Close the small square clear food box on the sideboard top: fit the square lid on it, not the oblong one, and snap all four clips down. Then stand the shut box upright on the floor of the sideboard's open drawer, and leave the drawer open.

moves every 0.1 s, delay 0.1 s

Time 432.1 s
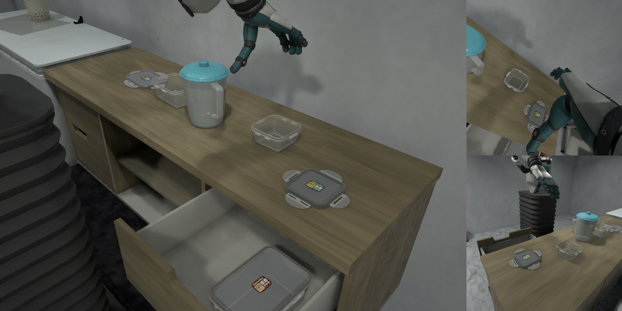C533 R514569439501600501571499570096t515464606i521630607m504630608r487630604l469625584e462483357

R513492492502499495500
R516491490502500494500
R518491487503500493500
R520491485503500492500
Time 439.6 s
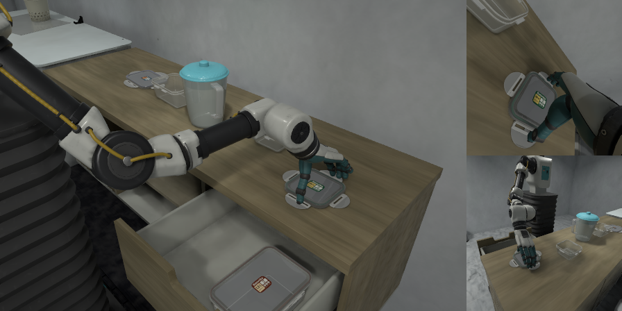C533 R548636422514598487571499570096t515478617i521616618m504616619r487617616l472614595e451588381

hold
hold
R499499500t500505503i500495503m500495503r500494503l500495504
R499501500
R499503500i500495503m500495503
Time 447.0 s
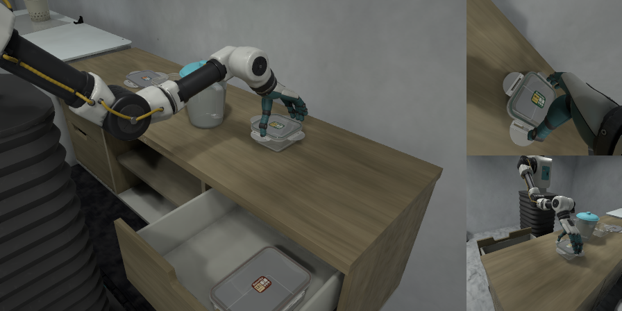C533 R530624475513598489570499571096t515479618i521616618m504616620r488613618l472609598e441586420

Ri500497502m500497502r500498501l500499501
R498498501502500501500t500503502i500498501m500499500
R496497502504500503500t500509503i500494502m500497501
R495497503506500505500t500503502i500499501m500499501
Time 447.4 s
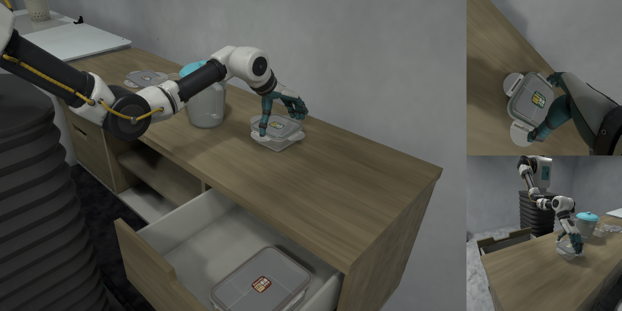C533 R529624475512599490570498571096t515479618i521615619m504616619r488614617l472611598e441586420

R494496504508500507500t500506502i500496502m500498501
R495499504507499507500t500513504i500493503m500496501
R495501503506500506500t500498499i500501500m501500500
R497505502t500501500i500499500m500500501r500495503l500496503
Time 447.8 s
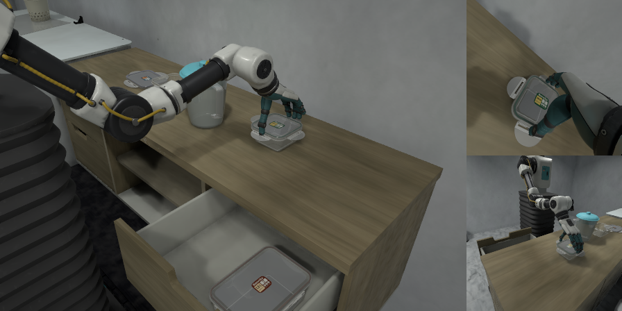C533 R528624477504600499570498572096t514487621i521611621m504612621r488614617l472610598e442586418

R497509501t501501500
R498510500i500497501m500499500
R498513500r500499500
R498516500
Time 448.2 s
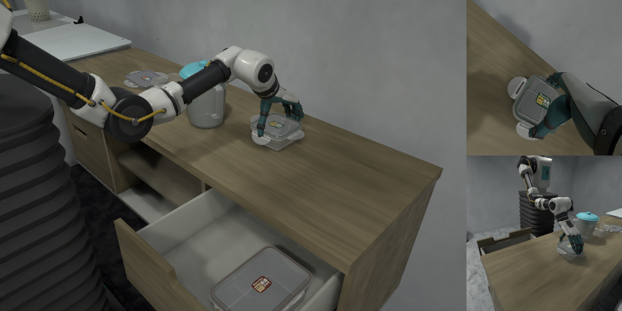C533 R527625477503600502570497571096t514484620i521612620m504614621r487612619l472606601e443586418

R498518500
R498520500t500505502r500499500
R498521500t500506502
R497520499r500498501
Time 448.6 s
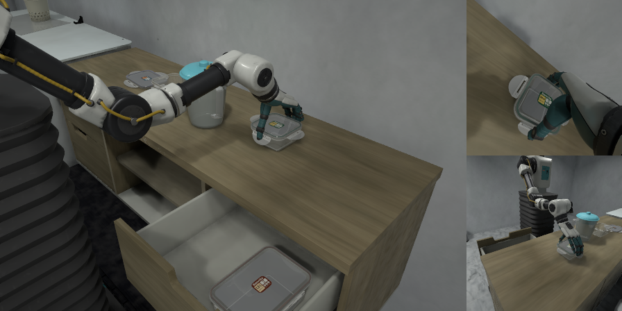C533 R528628478503600502570496571096t515480619i521615619m504616620r487614618l472606601e443586418

R497517499r500498501
Rt500511504
hold
hold
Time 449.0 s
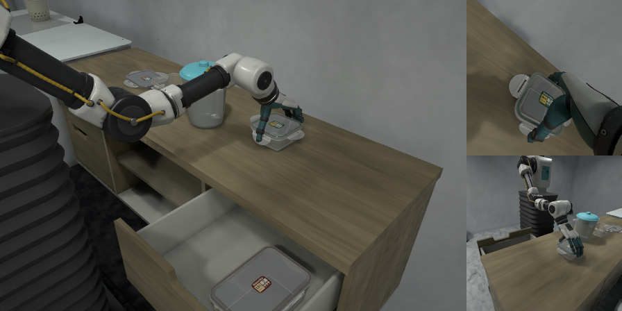C533 R528629478504600503570496571096t515477618i521616619m504617619r487616617l472606601e443586418

hold
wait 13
R500499501500500500500
hold
hold
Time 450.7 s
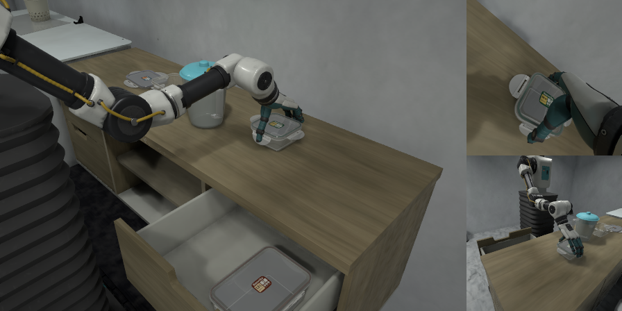C533 R528629478504600503570496571096t514477617i521616619m504617619r487615617l472606601e443586418

hold
hold
R499498500500500500500
R499498500
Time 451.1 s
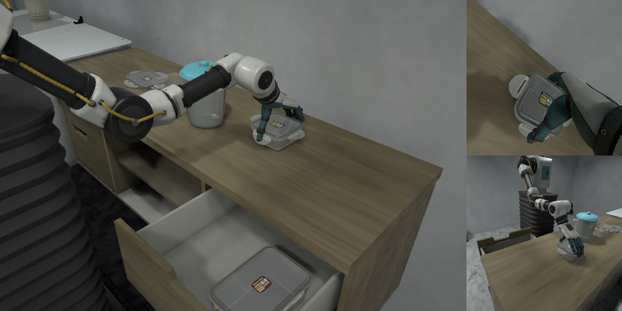C533 R528629478504600503570495571096t515477617i521615619m504616620r487615617l472606601e443586418

hold
hold
hold
Rt500506502i500497501m500498500r500499500
Rt500499500i500501500m500501500r500501500
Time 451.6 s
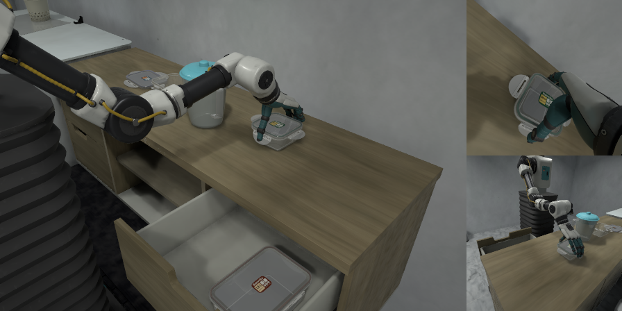C533 R528629478504600503570495571096t515477618i521615619m504616620r487615617l472606601e443586418

Rt499498498i500502498m500502498r500502498l500502498
Rt500496496i500503497m500504497r500504497l500504497
Rt501496496i500504497m500504496r500503497l500510492
Rt499498497i500503497r500504497l500509493
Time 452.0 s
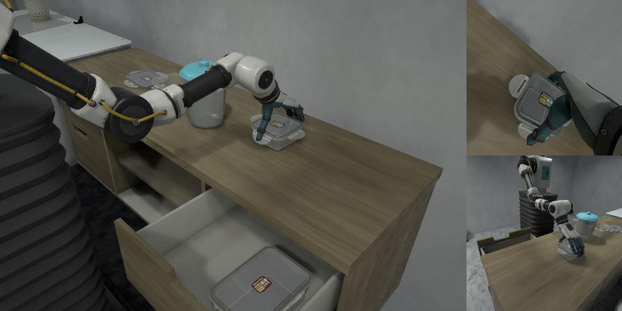C533 R528629478503600503570496571096t515473615i521618616m504620618r487618615l472606601e443586418

R497500499500500500500t499500500i500501500m500499500r500502498
R495502497499500501500t499502501i500499500l499504496
R495499497499499502500i500499501m500499501
R496491498t500501501m500499501
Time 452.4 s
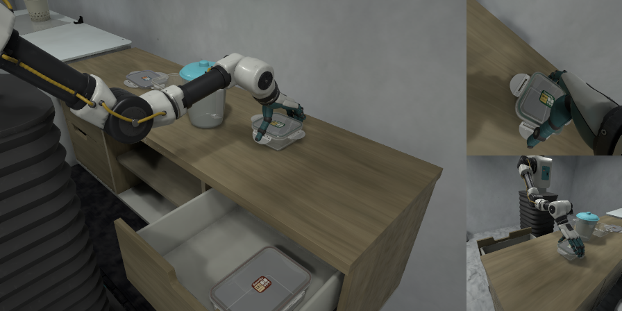C533 R528629478503600502570496571096t515472614i521621615m504621616r487621613l472614595e442587417

R498485499t501502501i500497501m500499500r500494504l500498502
R499483500t501506503i500496502m500497501r501500500l499503497
R499487500t501500500i501500500m500500501r500501499
Rt500498499i500502499m500501500
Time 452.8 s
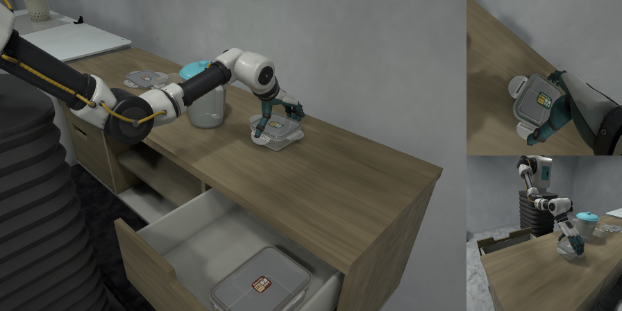C533 R527626477501600502570498572096t515475615i521618616m504620616r487618615l472614595e443586417

Ri500502499
hold
hold
Rt500503502i500495503m500495503r500496503l500495504
Rt500505503
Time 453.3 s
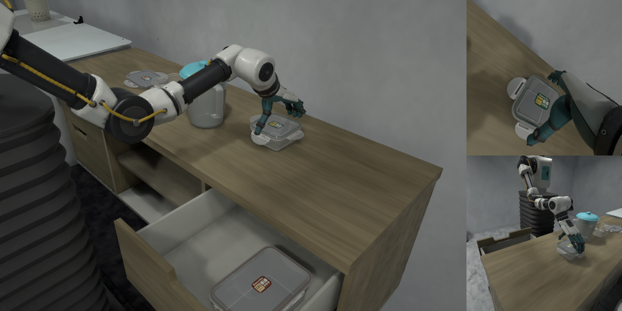C533 R527624477501600502570498572096t515474615i521620615m504621616r487621613l472614595e443586417

Ri500496503m500495503r500496503
Rt500503502i500497503m500496503r500496503
Rt500502501i500496503m500496503r500496503
Rt500502502
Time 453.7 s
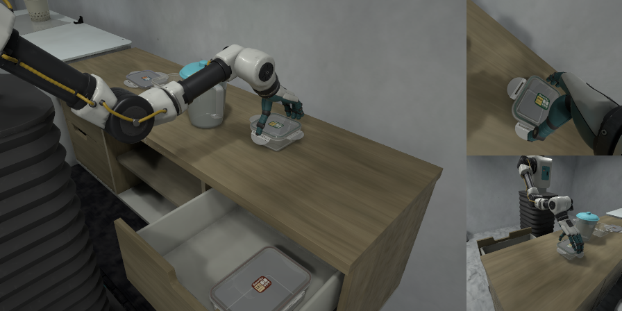C533 R527624477501600502570498572096t515479618i521614620m504614621r487615617l473608600e443586417

Rt499500500i500497501m500499500
Rt500504501i500496501m500499500
Rt500502501i501500500
R499501500i500501500
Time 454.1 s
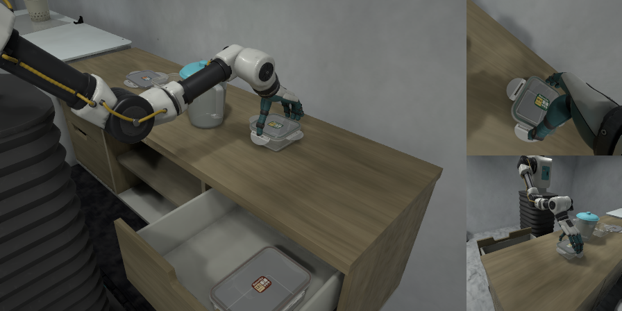C533 R527624477501600502570498572096t515482619i521610621m504612622r487613618l473608600e443586417

R499505500499500500500i500502499m500501500r500495503l499498502
R499507500r500499500l499503498
R499508501r500501499l500502498
R499510500m500499500
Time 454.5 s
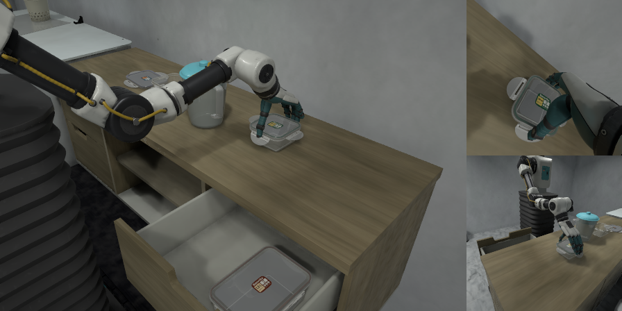C533 R527626477501600501570498572096t515480619i521612620m504613622r487611619l472609599e443586418

R499513500t500503501i500499501m500499501
R499514500m500498501
R499516500t500506502
R498516500499501501500t500508503i500496502m500496502
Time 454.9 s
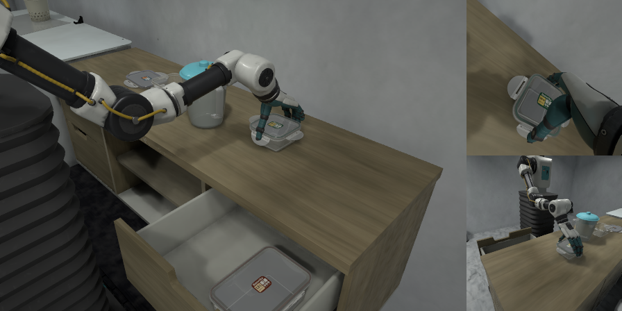C533 R528628478502600501570498572096t515476618i521614620m504615621r487613618l472609598e443586418

R498516500t500510503i500495502
Rt500513504m500494501r500498501
Rt501514505i500493503m500493502
R498513499t501514505m500492502r500497502
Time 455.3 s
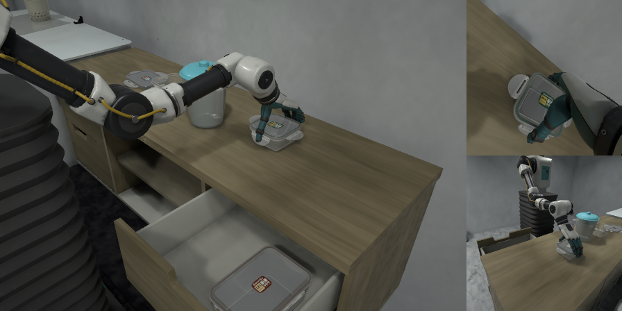C533 R528630478502600501570498571096t515478617i521615619m504616621r487615618l472609598e443585418

Ri500492503
Rt500514505i500491503m500492502r500496501
Rt500515505i499491503m500491502
Rt500516505i499490503
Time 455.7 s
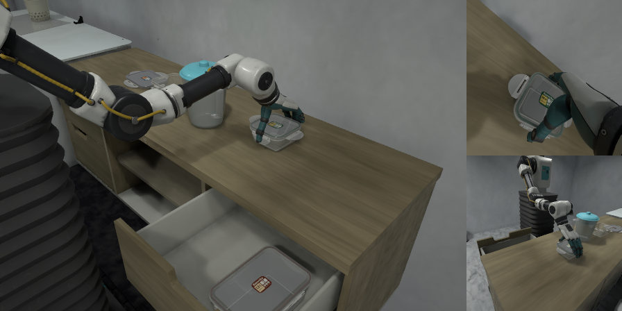C533 R528630478502600501570497571096t516478618i521614620m504615621r487614618l472609598e443586418

Rt499515505i499490504m500491503r500496502
R498511499499500501500i500490504m500490503
Rt499513505i500490504
R498510500i500489505m500495501
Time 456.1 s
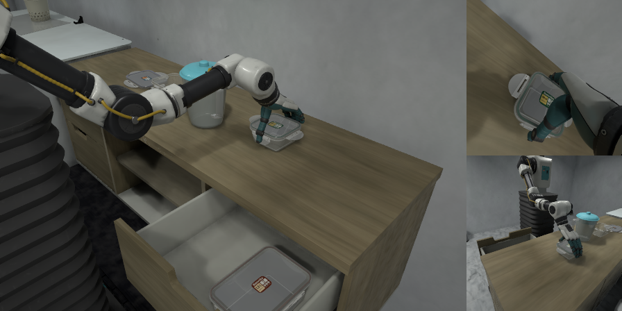C533 R528630478502600501570498571096t515478618i521614620m504610623r487611619l472609598e443586418

Rt499512505i500488505m500496501r501498500
hold
Ri500486505m500497501r501499500
Rm500497500
Ri500486505
Rt499514505i500486505m500498500
Ri500485505r501500500
Rm499499500
Ri500485505
Ri500485505
Ri500484505m500499500
Rt499513505r499500500
Rm500499500
Rm500501500
Ri500484506
hold
Ri500483506
Ri500482506
Ri500481506
hold
Ri500481506
hold
Ri500481506
hold
Ri500480506
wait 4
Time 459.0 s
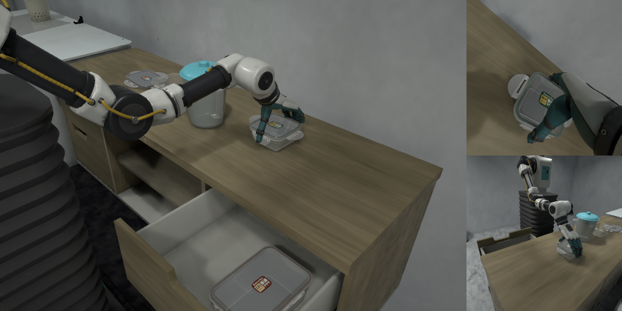C533 R528630478502600501571498571096t515477617i521611621m504612622r487612618l472609598e443585418

Ri500479506
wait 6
Ri500479505
hold
Rt499515506
hold
hold
hold
Ri501481506
Rt499517506
Ri501481506
Rt499517506
hold
hold
hold
hold
Ri500479506
hold
hold
hold
hold
Ri499479506
Rt500516506
hold
hold
Rt500516506i500478506
hold
hold
R496503500t500511505i500486504m500507496r500507496l500505496
R494496501499500501500t503509504i500487503
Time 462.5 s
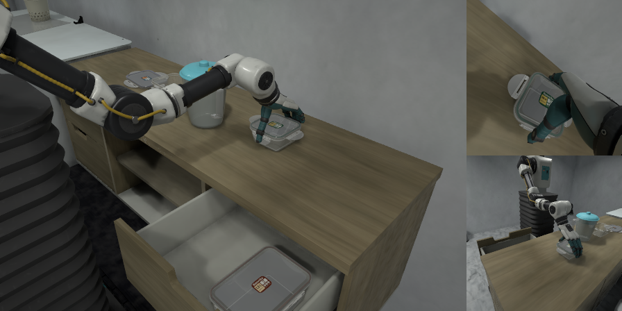C533 R528630478502600501571498571096t514476617i521612621m504612622r487612618l472610598e443585418

R495495502t500509504i500489503
Rt502509504i500491502
Rt499509503i500493501l500501500
Rt501509503i500494501
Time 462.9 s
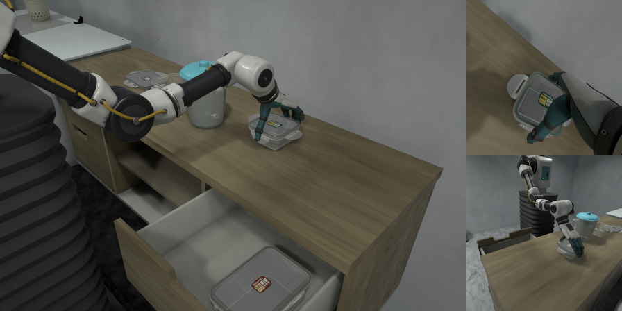C533 R527629478501600500571499571096t515476618i521611620m504619618r487619615l472614594e442586419

Rt498508503i500495502
Rt500504502i500502500m500494504r500494504l500495504
Rt500501500i500505498l500491507
Rt501500500i499505498m500494504r500494504l500495504
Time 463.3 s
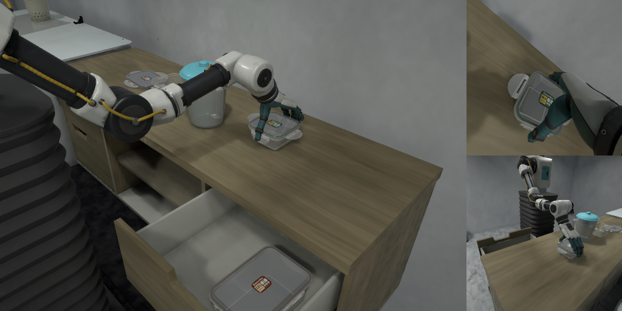C533 R527629478501600500571499571096t514478618i522614619m504615621r487616617l472612597e442586418

Rm500494503r500494503l500496503
Rt500506502i500498501m500498500r500498501l500499501
Rt500520506i500491504m500496500r500497501
Rt500531507i500485505m500493500r501496501
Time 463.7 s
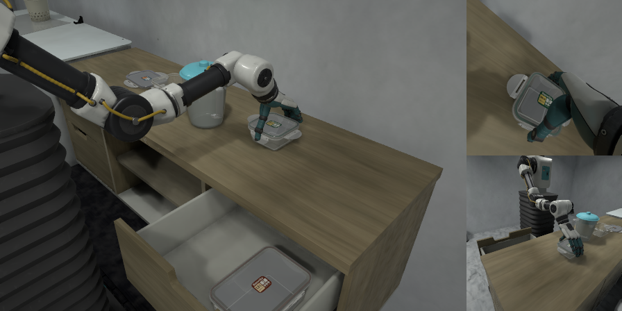C533 R527629478501600500571499571096t515480618i521616618m504612623r487612619l472607601e442586418

Rt499531506i500486504m500489501r501494502
Rt499531505i500485505m501487502r501493502l500498501
Ri500486505l500497502
Rt498530505
R498498500l500499501
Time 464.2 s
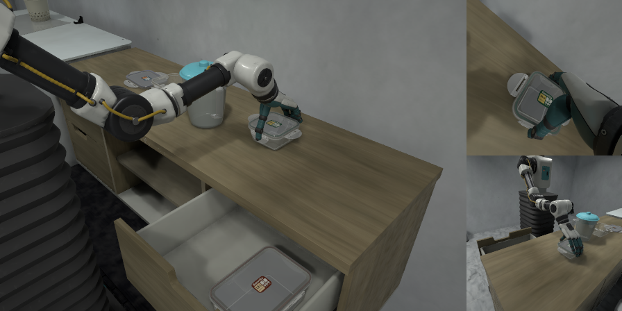C533 R527629478501600500571499571096t517483620i521613619m504612622r487612619l472606601e442586418

hold
Rt496530505
hold
Rt495530504
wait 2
R498493497500501500500t494529504l501498501
R497487492500502500500
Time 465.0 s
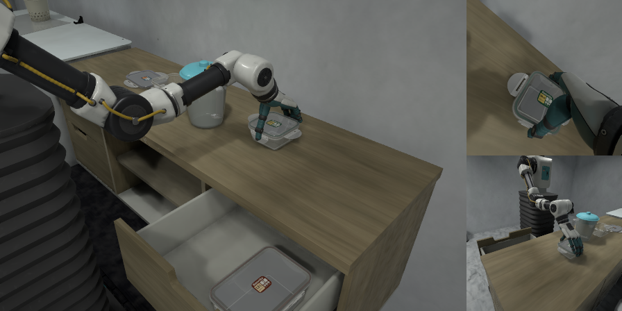C533 R526628478501600500571500571096t516483621i521614619m504613622r487613619l472606601e442586418

R493487478501505499500
R489493465501509499500
R486498454500512500500
R486498453500512500500
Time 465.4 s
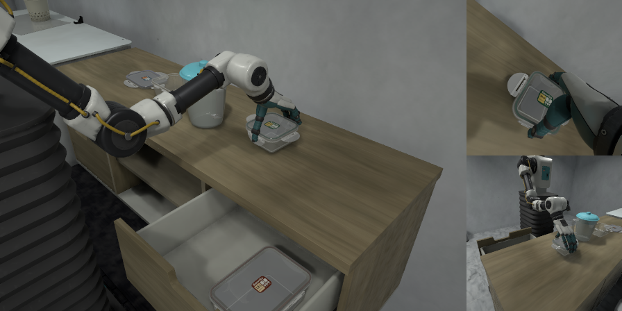C533 R524626469502600501576498564096t516483621i521614619m504613622r487613619l472606601e439591412

R486498452500512500500t493529503i501484505m501486502
R486499453500512500500
R487498455500512500500
R488499459500511501500
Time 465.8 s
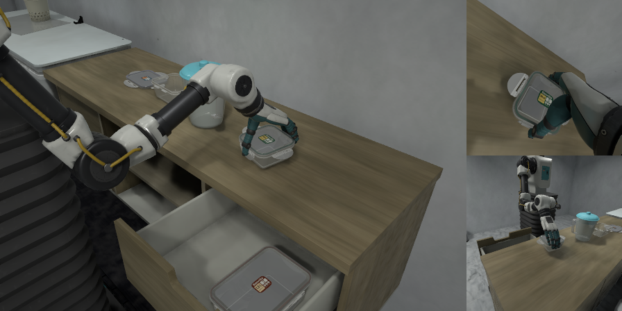C533 R519625450502600501586498551096t515483621i521614619m505613622r488613619l473606601e434599396

R491503471500507500500
R494508483500504500500
R497510494t493527503l500497502
R499508499
